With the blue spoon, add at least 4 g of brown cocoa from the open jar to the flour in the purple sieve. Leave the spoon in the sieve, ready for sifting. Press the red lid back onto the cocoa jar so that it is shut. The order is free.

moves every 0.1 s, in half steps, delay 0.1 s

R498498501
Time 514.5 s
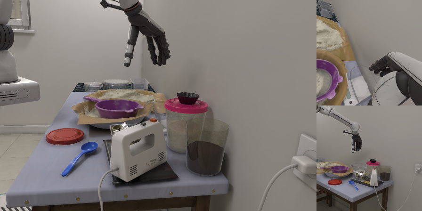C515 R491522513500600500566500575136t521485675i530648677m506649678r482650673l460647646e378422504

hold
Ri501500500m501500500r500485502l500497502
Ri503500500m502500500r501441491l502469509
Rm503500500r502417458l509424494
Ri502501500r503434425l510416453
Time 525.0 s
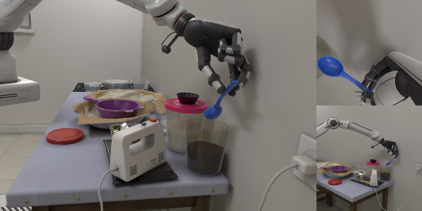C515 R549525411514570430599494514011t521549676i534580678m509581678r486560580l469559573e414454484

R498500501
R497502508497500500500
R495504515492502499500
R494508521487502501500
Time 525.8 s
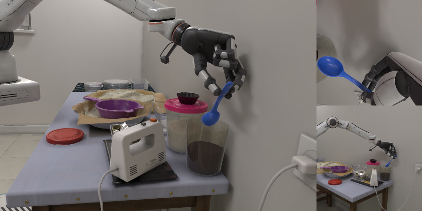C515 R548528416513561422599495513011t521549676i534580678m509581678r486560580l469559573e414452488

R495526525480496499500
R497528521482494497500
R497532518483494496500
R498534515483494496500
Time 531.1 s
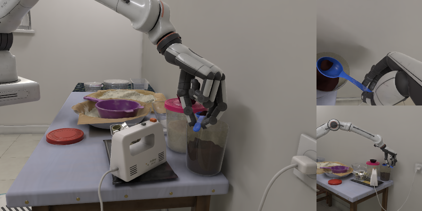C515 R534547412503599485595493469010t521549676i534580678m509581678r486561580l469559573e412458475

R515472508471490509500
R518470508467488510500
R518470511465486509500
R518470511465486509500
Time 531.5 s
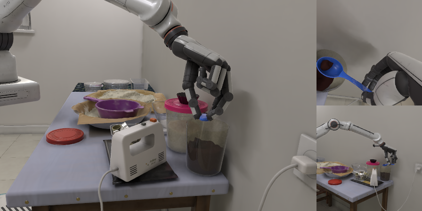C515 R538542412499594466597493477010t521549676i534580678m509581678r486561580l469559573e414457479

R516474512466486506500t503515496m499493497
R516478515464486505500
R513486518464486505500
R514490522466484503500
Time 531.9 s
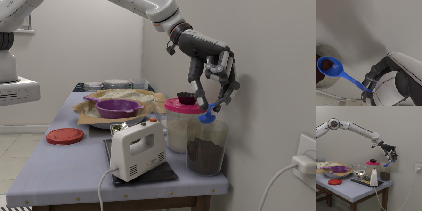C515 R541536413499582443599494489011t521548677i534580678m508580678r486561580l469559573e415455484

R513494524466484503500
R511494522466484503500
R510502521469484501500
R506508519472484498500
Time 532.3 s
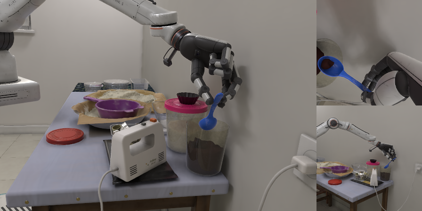C515 R545534417505566425600495502010t521548677i534580678m508580678r486561580l469559573e415454489

R503518519473486497500
R501522520475486498500
R500530521475486498500
R498532523475486495500
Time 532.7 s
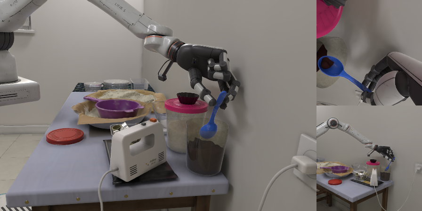C515 R547537421514549414599495514010t521548677i534580678m508580678r486561580l469559573e416454492

R497536524478486496500
R497536521483486496500
R496534520489488496500
R495530515495490497500
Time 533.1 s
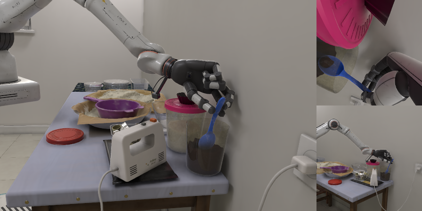C515 R548544426526534410596495526010t521548677i534580678m508580678r486561580l469559573e419457493

R493528514500494500500t501515496
R494524511506496500500
R495522512507496502500
R496518511510498502500
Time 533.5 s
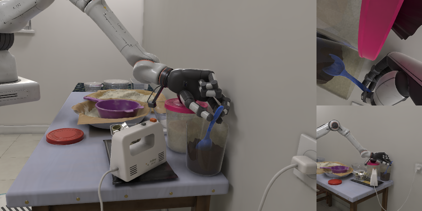C515 R547550429530534411595494530010t521548677i533579678m508580678r486561580l469559573e419458493

R496514511511498501500
R498512513513498502500
R496508511511500504500
R498502507511504504500
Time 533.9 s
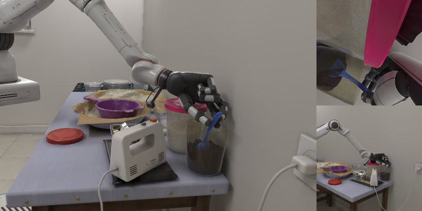C515 R547554431531541414595493531010t520548677i533579678m508580678r486561580l469559573e419458493

R498496501514508504500
R498486494515512505500
R496480490515514505500
R497478487517516504500
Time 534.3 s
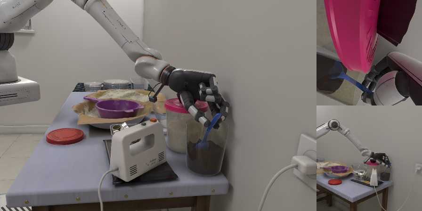C515 R546554431525550417597494525010t520548677i533579678m508580678r486561580l469559573e419457493

R496480483517516504500
R493480480517518504500
R492482478518518503500
R490484479520516501500
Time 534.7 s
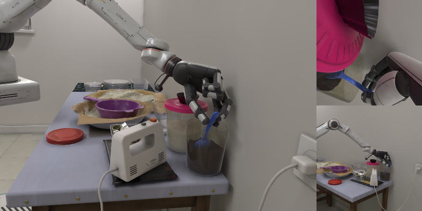C515 R545551427512562422599495511011t521548677i533579678m508580677r486561580l469559573e418456492

R489486478523516502500
R486488478524516500500
R485490473526516499500
R485490473527514498500
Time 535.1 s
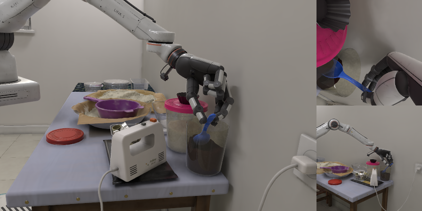C515 R543549424503573431600495500010t521548677i533579678m508580677r486561580l469559573e417456490

R486490475530514498500
R486490478527512498500
R486492481523510496500t502516495m500495498
R489496488516506497500
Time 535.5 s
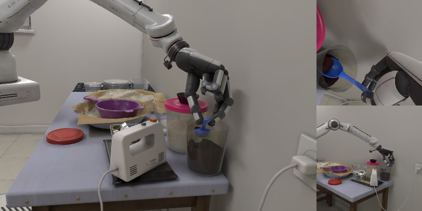C515 R540548418498586449599495488010t521548677i533579678m508580678r486561580l469559573e416456484

R493496492510504499500
hold
hold
R498498501502500499500
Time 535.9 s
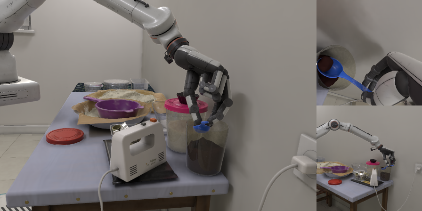C515 R539548417498589455599495485010t521548677i533579678m509580678r486561580l469559573e415457483

R498498501
hold
hold
hold
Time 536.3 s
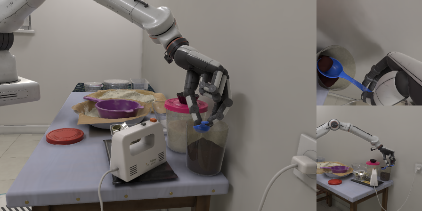C515 R539548417498589455599495485010t521548677i533579678m509580678r486561580l469559573e415457483

hold
hold
hold
hold
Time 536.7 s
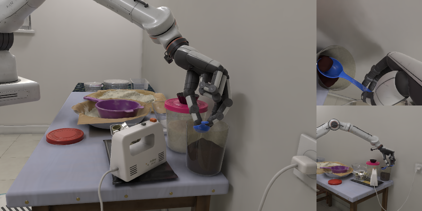C515 R539548417498589455599495485010t521548677i533579678m509580678r486561580l469559573e415457483

hold
R496498498503502500500
R496498495507504499500
R492498491516506497500
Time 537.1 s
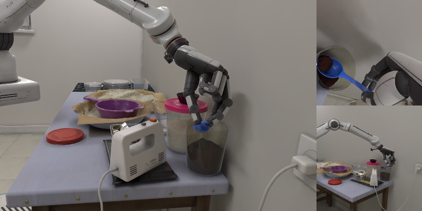C515 R539548417498590456599495484010t521548677i533579678m509580678r486561580l469559573e415457482

R490498485522508494500
R487494479527510495500
R484494482531512497500
R483488483531514499500
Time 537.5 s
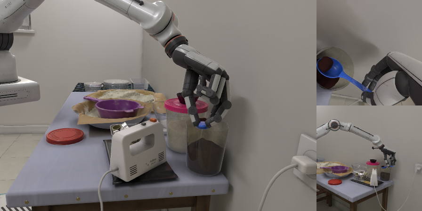C515 R537548415498595470597495478010t521548677i533579678m509580678r486561580l469559573e415458479

R480484489531514502500
R470482502525512505500
R458480516521510506500
R441480536515506505500
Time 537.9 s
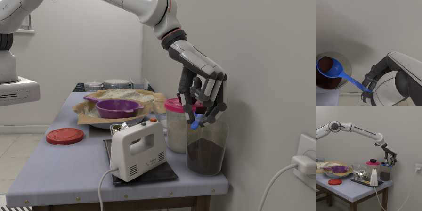C515 R531546414494600493595503468010t521548677i533579678m509580678r486561580l469559573e412458474

R424484550512504505500
R415486561
R410488568504502502500
R413492576
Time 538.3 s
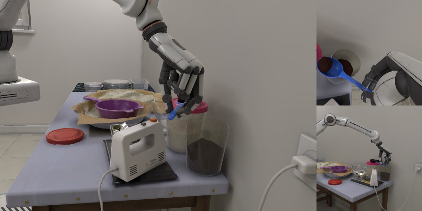C515 R518543424492600500594507465010t521548677i533579678m509580678r486561580l469559573e403445478

R418496582503500503500
R424502590
R430508593
R432510596500498506500
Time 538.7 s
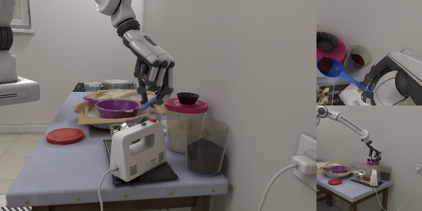C515 R498543443493600501593507465010t521548677i533579678m509580678r486561580l469559573e386428492

R434510595
R434510597498498504500
R434510597
R435510599497498503500
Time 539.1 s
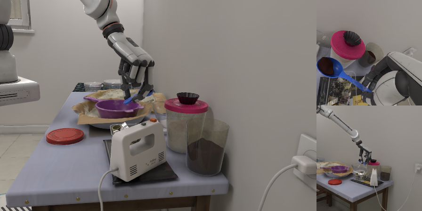C515 R486545461492600500593508465010t521548677i533579678m509580678r486561580l469559573e377422499

R437512598494498505500
R443512592491498505500
R444514591490498506500
R445514593485498507500
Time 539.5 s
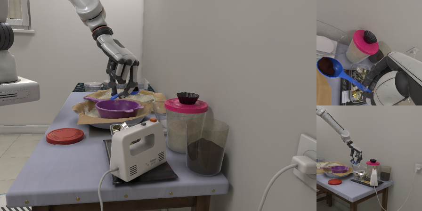C515 R471547483490599494593508465010t521548677i533579678m509580678r486561580l469559573e363418509

R445514593484498509500
R451514587485496507500
R457512575487496506500
R468510554491498505500
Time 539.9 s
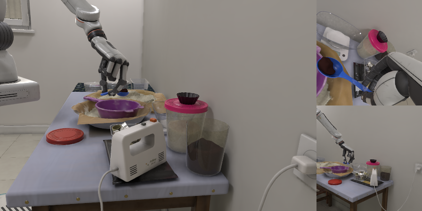C515 R460550499486598483594508465010t521548677i533579678m509580678r486561580l469559573e358417512

R479508537494500505500
R492504518
R498500507
hold
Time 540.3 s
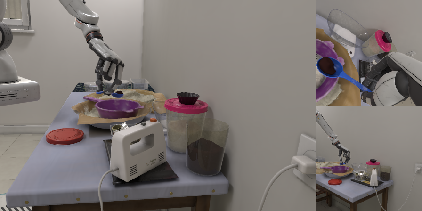C515 R455551507484596477593508465010t521548677i533579678m509580678r486561580l469559573e358417513

hold
hold
hold
R500500500
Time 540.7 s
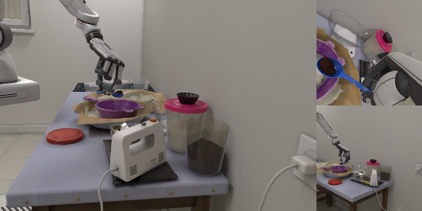C515 R455551507483596478593508465010t521548677i533579678m509580678r486561580l469559573e358417513

hold
R500500500
R500500500
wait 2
R505496506496494501500
R510492515490488504500
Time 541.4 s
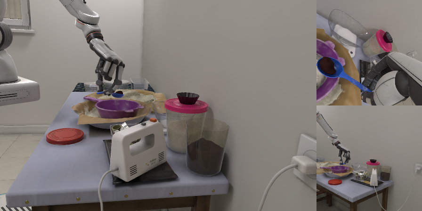C515 R455552507483596478594509466010t521548677i533579678m509580678r486561580l469559573e358417514

R520488525481480506500
R527484534475470508500
R535480544469462513500
R538480549465458515500
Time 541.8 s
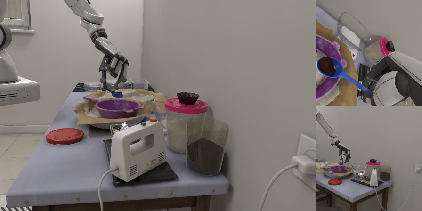C515 R460549512484591463597509479010t521548677i533579678m509580678r486561580l469559573e362418516

R536480554462458514500
R533482556462460514500
R530486559459464514500
R525490563455466515500
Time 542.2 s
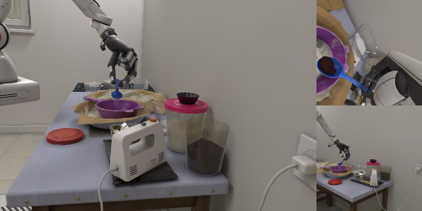C515 R468544521490575435598518505010t521548677i533579678m509580678r486561580l469559573e371420523

R519496568451470514500
R516500571450472512500
R515502572448472513500
R514502568448474513500
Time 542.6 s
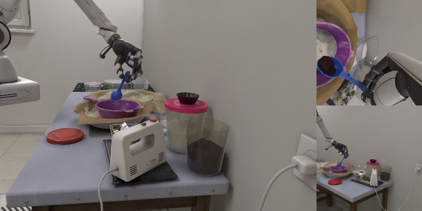C515 R473541535501546411593533518010t521548677i533579678m509580678r486561580l469559573e382428537

R511504565450476512500
R509506562448478511500
R506510559448480508500
R502514554450484506500
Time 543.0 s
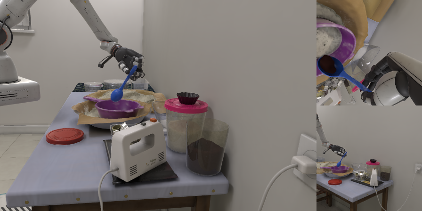C515 R477540549516510402585549519010t521548677i533579678m509580678r486561580l469559573e389440554

R498518547450488504500
R496520544449492499500
R496522541449494499500
R494522539449494499500
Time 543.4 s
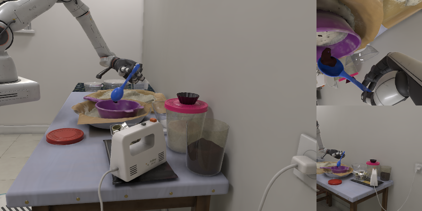C515 R477542561525475406583556507010t521548677i533579678m509581678r486561580l469559573e394457568

R495520534453494498500
R495518528462494499500
R497512518473496500500
R498506510482498500500
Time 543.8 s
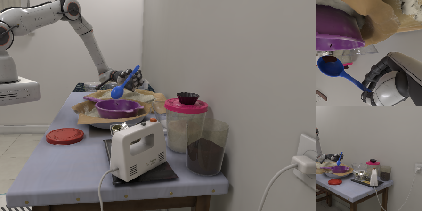C515 R476545570528446421583555492010t521548677i533579678m509581678r486561580l469559573e397474577

hold
R499500498
hold
R499498498499500498500
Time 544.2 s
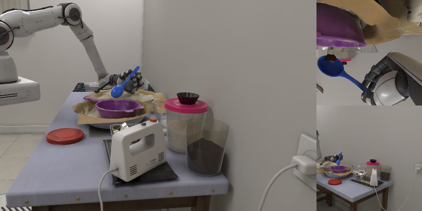C515 R476545571528439426583554488010t521548677i533579678m509581678r486561580l469559573e397478579

hold
R500500497
hold
hold
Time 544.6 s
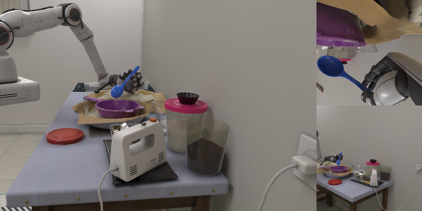C515 R476545571528439426584553487010t521548677i533579678m509581678r486561580l469559573e397479579

R499498496
hold
R500496497
hold
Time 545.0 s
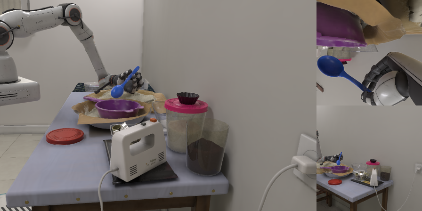C515 R476545571528439426584553487010t521548677i533579678m509581678r486561580l469559573e397479579

R500498497
hold
R499498493503500500500
R499494487511502498500
R503486476523508496500
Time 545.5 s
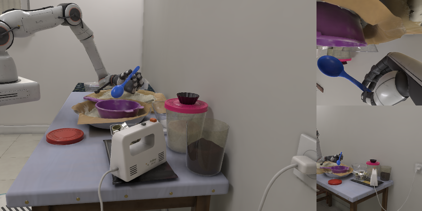C515 R476545570528440425584554488010t521548677i533579678m509581678r486561580l469559573e397477578

R504480462536514493500
R506472449547518491500
R507466438559520488500
R506464431563522487500
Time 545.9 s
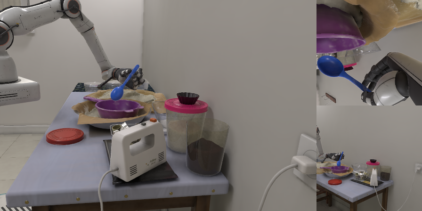C515 R477543563518458411585552493010t521548677i533579678m509581678r486561580l469559573e398468574

R503468434563524485500
R498478440558528481500
R491488450550532475500
R481502463542538472500
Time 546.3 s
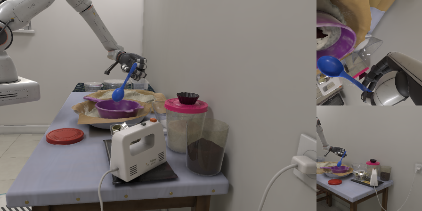C515 R476539548498501400590543499010t521548677i533579678m509581678r486561580l469559573e396449559

R473516475535546467500
R469524482528550465500
R466526482525552465500
R462526480525552465500
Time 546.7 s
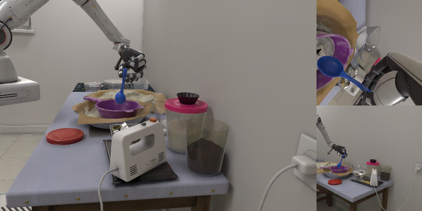C515 R470544543471532410595523478010t521548677i533579678m509581678r486561580l469559573e397446554

R460528479527552464500
R460528479525552465500
R460526479525552465500
R459526480525550465500
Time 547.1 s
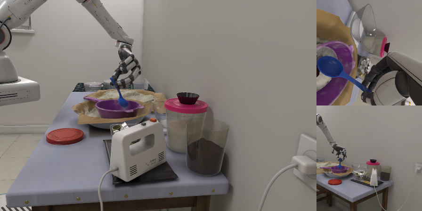C515 R461552540452558434583507445010t521548677i533579678m509581678r486561580l469559573e398443549

R456526480525550465500
R460528482523544469500
R468528485519536473500
R477528491514526477500
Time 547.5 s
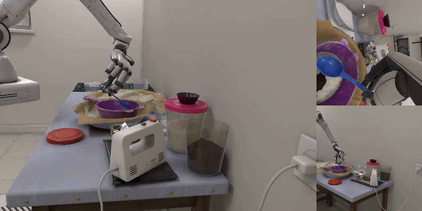C515 R452559538451580466559501419010t521548677i533579678m509581678r486561580l469559573e394437542

R483530496511516482500
R489530499509510486500
R492530499508508488500
R492526499506506489500
